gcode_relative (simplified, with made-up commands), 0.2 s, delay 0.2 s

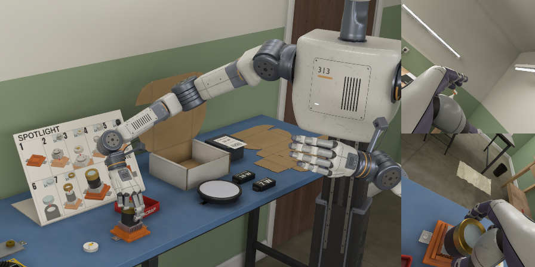R 332 -548 77, -1 0 -100, 46 89 0, 69, tips 15 5 124, 24 89 126, 7 89 125, -10 39 64, -22 40 59. L 596 41 523, 22 -97 10, -89 -24 -39, 96, tips 15 12 123, 21 -106 124, 4 -106 125, -13 -107 122, -28 -104 102. Base. Camera 1896 445 1043, -84 -41 -35, -45 89 4

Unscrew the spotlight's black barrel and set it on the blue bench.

T1 G91 G1 X-0.8 Y-0.2 Z-0.1 A-0.1 B0.3 C-19.0 S68.2
T1 M100 (ring) 0.0 1.1 0.7
